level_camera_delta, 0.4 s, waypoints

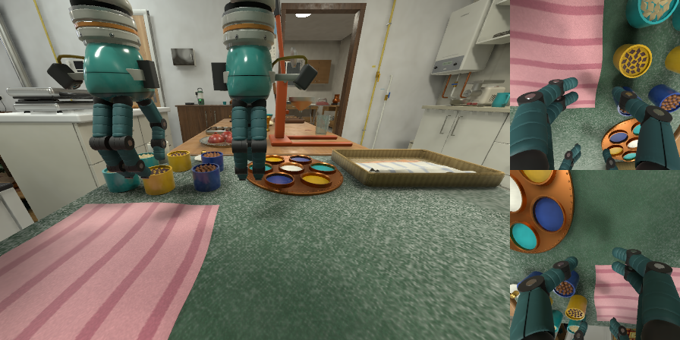R -7 88 259, 0 100 9, 0 9 -100, 49, tips 0 -34 145, 12 32 147, -12 32 147. L -169 86 258, 1 100 7, 0 -7 100, 48, tips 0 33 145, 12 -32 146, -12 -32 146. Base. Head 0 22. Camera 180, 0 38 93, 100 0 0

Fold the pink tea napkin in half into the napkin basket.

R390542390491500500501t500500500i500500500m500500500 L399545391493500500501t500499500i500500500m500500500 E501499
